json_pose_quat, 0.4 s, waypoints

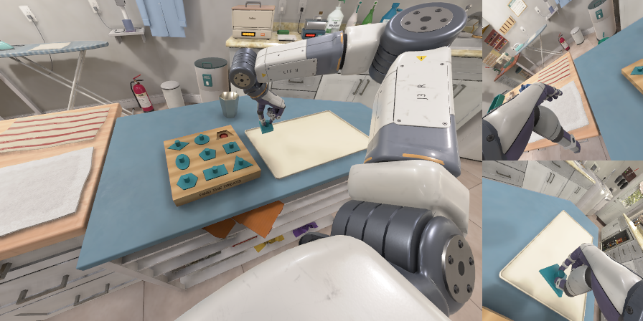R 499 -399 1055, 0 0 -100, -13 -99 0, 4, tips 15 33 124, 15 61 125, 7 45 65, -10 42 57, -21 41 53. L 524 219 1253, 0 0 -100, -100 0 0, 96, tips 15 12 123, 21 -106 124, 4 -106 125, -13 -107 122, -28 -104 102. Base. Camera 118 -42 1392, 58 -37 -73, -53 -84 0
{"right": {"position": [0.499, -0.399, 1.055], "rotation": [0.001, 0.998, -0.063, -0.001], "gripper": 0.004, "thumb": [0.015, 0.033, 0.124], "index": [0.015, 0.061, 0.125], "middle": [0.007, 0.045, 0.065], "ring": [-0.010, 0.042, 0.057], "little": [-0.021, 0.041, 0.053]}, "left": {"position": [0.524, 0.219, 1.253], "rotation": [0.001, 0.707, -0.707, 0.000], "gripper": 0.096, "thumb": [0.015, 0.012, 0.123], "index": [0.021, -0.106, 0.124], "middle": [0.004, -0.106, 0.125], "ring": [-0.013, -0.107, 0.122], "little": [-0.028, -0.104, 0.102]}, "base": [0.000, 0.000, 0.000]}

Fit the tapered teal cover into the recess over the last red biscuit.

{"right": {"position": [0.525, -0.366, 1.054], "rotation": [0.004, 0.985, 0.171, 0.002], "gripper": 0.000, "thumb": [0.016, 0.040, 0.122], "index": [0.016, 0.054, 0.123], "ring": [-0.010, 0.041, 0.057], "little": [-0.020, 0.040, 0.053]}, "left": {"position": [0.524, 0.218, 1.253]}}
